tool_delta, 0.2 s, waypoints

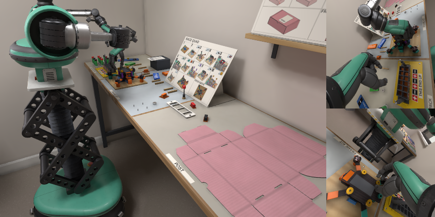R -285 400 1315, 0 100 0, -83 0 -56, 22, tips 15 28 124, 24 65 125, 6 65 125, -10 40 66, -21 39 60. L -361 309 1522, 1 100 0, -92 0 39, 21, tips 15 -22 125, 16 -72 125, 6 -44 75, -10 -40 66, -21 -39 60. Base. Camera 494, 0 47 88, 100 1 0

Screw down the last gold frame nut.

R501498501500500500491t500505500i500496500m500495500r500500500l500500500 L500500500500500500501t500501500i500501500m500500501r500500500l500500500 B500500500
